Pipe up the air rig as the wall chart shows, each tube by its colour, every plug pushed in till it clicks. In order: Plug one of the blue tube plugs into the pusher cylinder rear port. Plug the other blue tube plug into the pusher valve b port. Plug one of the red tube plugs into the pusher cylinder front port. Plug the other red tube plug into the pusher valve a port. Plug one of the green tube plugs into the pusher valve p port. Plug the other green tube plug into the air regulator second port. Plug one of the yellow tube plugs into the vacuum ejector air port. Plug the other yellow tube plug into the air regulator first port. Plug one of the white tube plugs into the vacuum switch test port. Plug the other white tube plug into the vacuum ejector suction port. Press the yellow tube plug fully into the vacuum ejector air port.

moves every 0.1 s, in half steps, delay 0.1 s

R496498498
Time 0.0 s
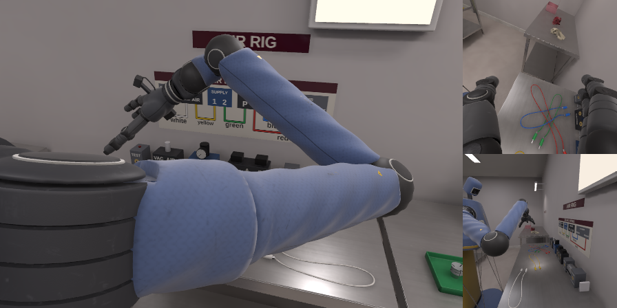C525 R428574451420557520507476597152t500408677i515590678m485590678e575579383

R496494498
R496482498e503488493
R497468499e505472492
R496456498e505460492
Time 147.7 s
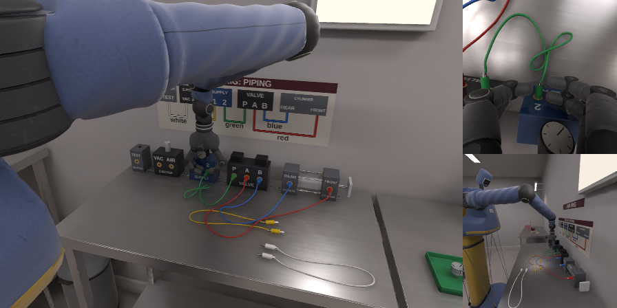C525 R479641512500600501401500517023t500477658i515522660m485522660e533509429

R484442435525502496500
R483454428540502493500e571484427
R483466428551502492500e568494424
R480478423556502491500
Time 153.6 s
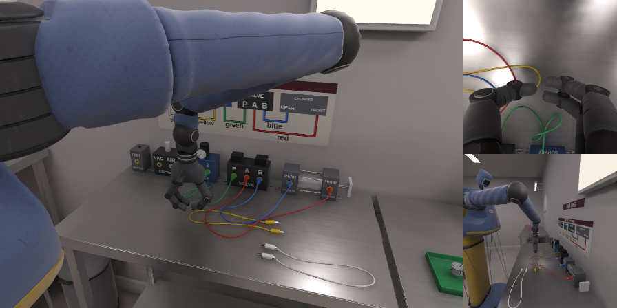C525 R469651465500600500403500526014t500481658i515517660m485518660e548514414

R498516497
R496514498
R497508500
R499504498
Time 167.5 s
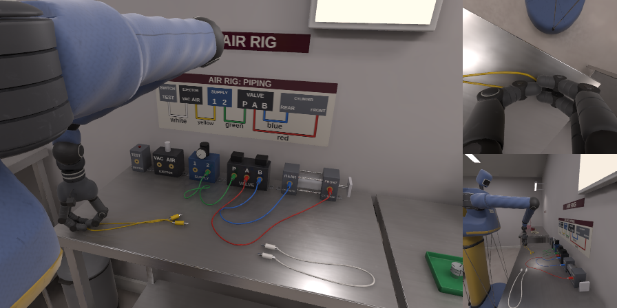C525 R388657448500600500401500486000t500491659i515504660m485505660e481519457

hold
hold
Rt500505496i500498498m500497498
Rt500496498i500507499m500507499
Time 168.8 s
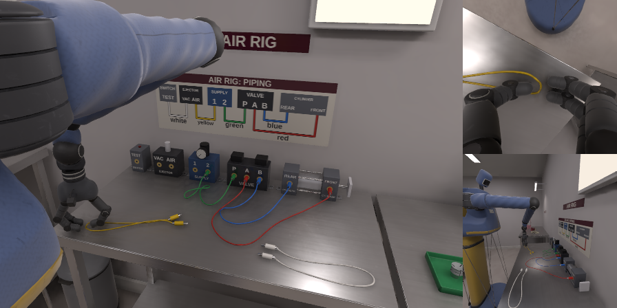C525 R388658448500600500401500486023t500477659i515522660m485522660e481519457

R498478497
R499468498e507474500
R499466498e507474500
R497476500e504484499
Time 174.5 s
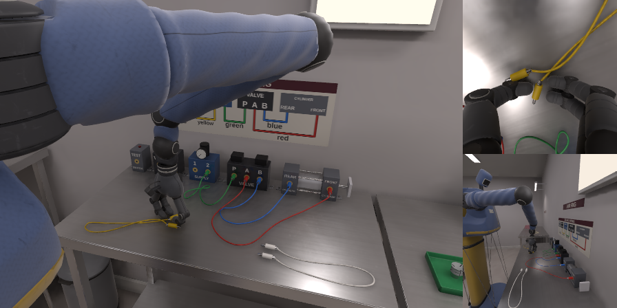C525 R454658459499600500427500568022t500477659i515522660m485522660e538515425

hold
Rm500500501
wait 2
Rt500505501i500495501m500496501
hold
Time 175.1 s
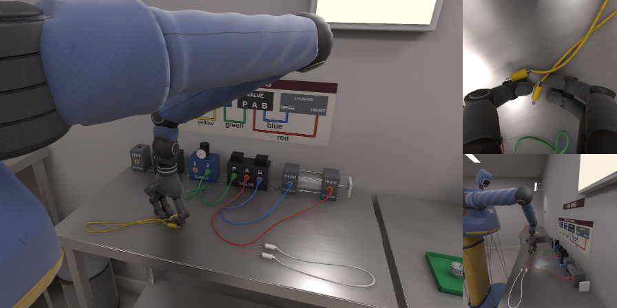C525 R454658459499600500426500568022t500477658i515521660m485522660e538515425

Rt500504500i500496500m500496500
Rt500501499i500499499m500499499
Rt500502499i500498499m500498499
Rt500503498i500497499m500497499
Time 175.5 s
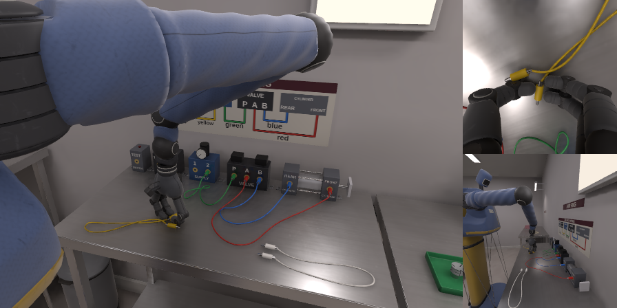C525 R454658459499600500426500568013t500482658i515517659m485518659e538515425

hold
Rt500503499
Ri500498500m500498500
hold
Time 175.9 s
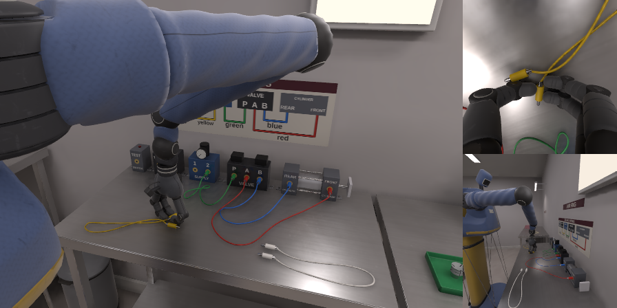C525 R454658459499600500426500568009t500484657i515515659m485516658e538515425

Ri500498500
Rt500502500m500498500
Ri500497500m500497500
Rt500505498i500496499m500495499
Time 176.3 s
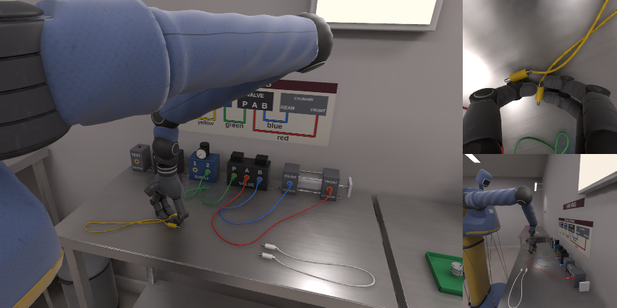C525 R454658459499600500426499568009t500484657i515515659m485516659e538515425

Ri500495499
Ri500495498
Rt500505498m500495499
R498496497
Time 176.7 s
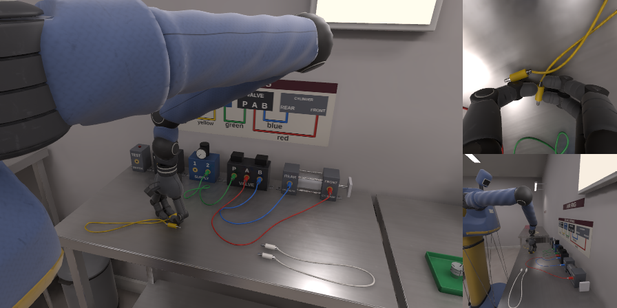C525 R454658459499600500426499568007t500485657i515514659m485515659e538515425

R498492497
R499486498t500506498i500495498m500494498
R499482498
R499480498
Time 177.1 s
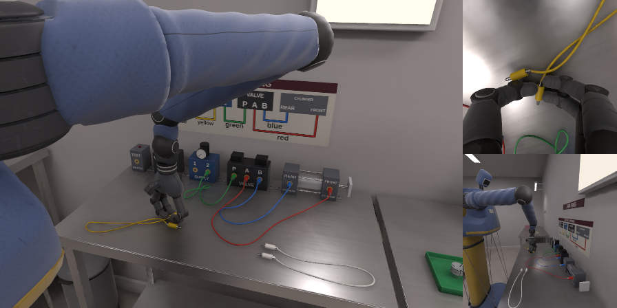C525 R454657459499600500427500568006t500485658i515514659m485515660e538514424

R497482500t500506497
R497488500
Re500496500
Ri500494498
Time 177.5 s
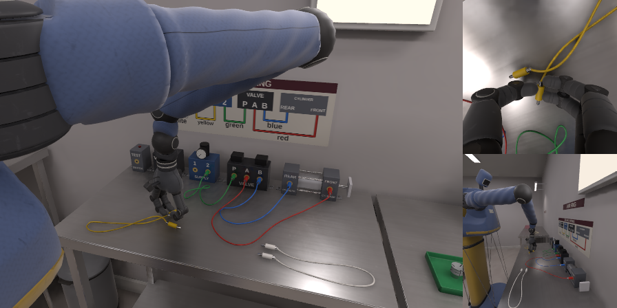C525 R454654459499600499427500568006t500486658i515514659m485515660e539513424

R497496500
hold
hold
R498486497
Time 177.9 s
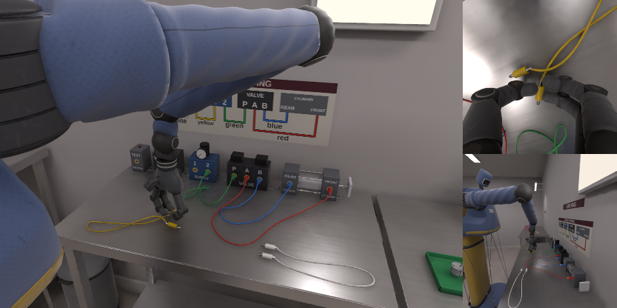C525 R454654459499600499427500568006t500486658i515513660m485515660e539512424

R497474500t500508496i500493496m500492496
R497456502m500491496
R495442506503498500500e506464491
R494432512516492498500t500508495e509454486
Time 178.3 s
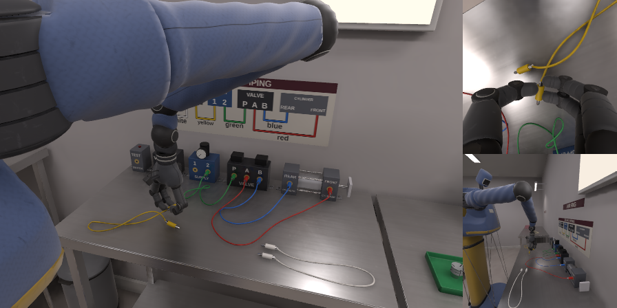C525 R454647460499600500426499568005t500486658i515513660m485514660e539509423

R490430517528488497500i500492496e513458480
R486436525538486494500e514468482
R486446531545486494500e515484484
R481454539550484493500e512498489
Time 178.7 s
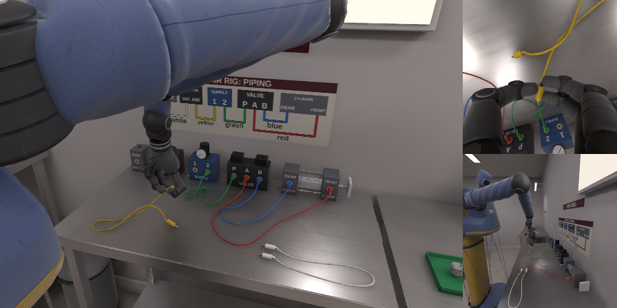C525 R452633465501597523420487559005t500486658i515513660m485514660e541499420

R476462545550484493500e506512495
R471474554546482491500e500522503
R467480567536478491500e498524507
R463498575512478489500e483516518
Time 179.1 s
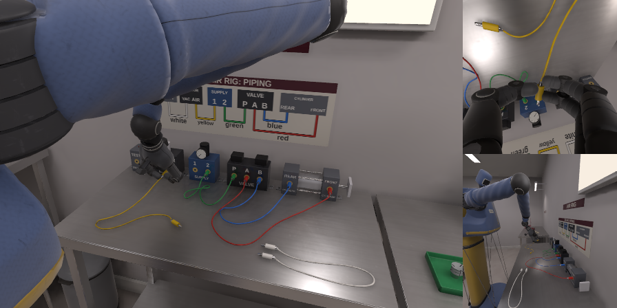C525 R447626477501584554412475541005t500486658i515513660m485514660e541499421

R464514579487478490500e465504534
R467528572468478491500e451496544
R474534562457482492500e445498546
R479540553452484493500e435504551
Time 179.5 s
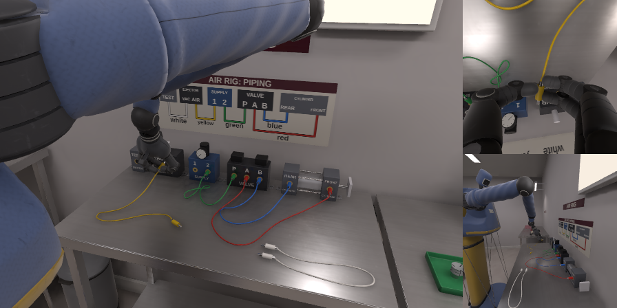C525 R440630493500591542405486529005t500486658i515512660m485514660e533499429

R484542549451484494500e428514554
R490540550458486497500e421518554
R493540550466490498500e424526549
R496534548479492498500
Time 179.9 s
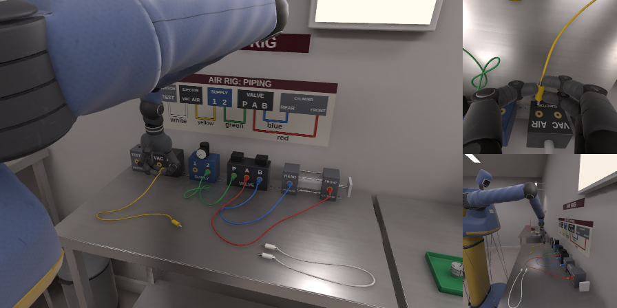C525 R438640504500600510402498521005t500486658i515513660m485514660e516501440

R501528544490494497500
R503520538
R503510530
R502504519
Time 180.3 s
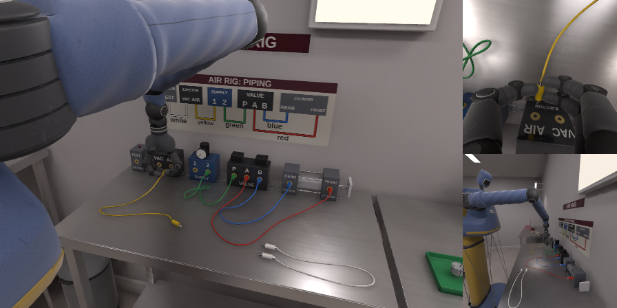C525 R438646514501600502401500517005t500486658i515513660m485514660e505507447

R500500510
R498498504
R498498501
hold
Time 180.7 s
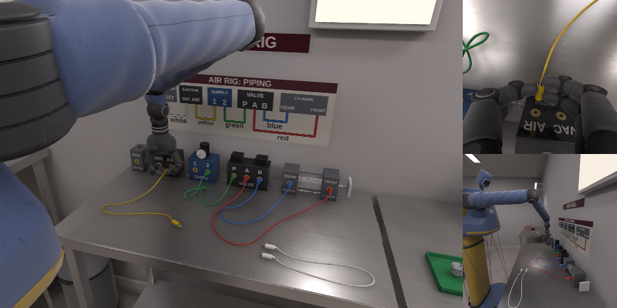C525 R439647516501600502402500517005t500486658i515513660m485514660e505507447

hold
hold
hold
hold
R498496497
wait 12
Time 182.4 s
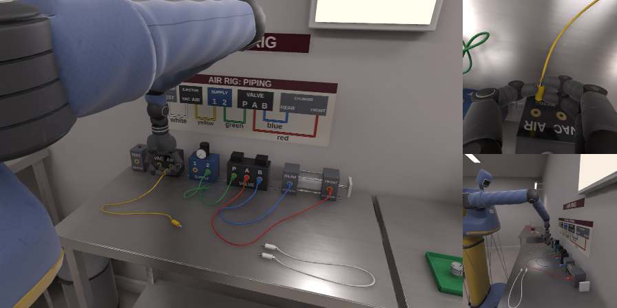C525 R439647516501600503402500517005t500486658i515513660m485514660e505507447

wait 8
R503498510
R506500521t500512494i500490495m500489495
R503498520t500512493i500490494m500488494
R501498514
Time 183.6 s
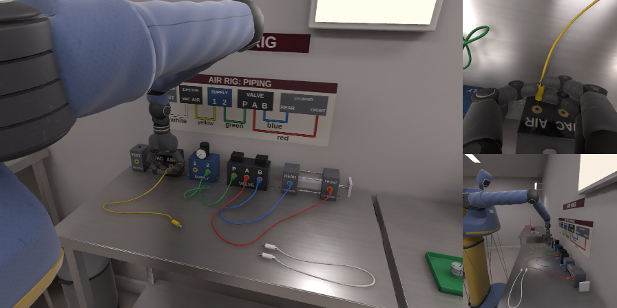C525 R440647519501600502402500517004t500486658i515513660m485514660e504508448

R500496510t500512493i500489494
R500496507
R500496507
R500498507
